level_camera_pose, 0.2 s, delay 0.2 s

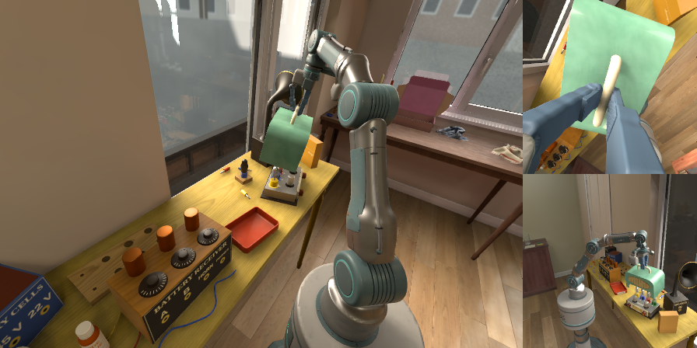R 177 308 923, -15 99 3, 96 15 -24, 13. Base. Camera 1645, 5 56 83, 100 -9 0
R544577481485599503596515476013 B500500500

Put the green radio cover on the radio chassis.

R544580481489599502596512476000
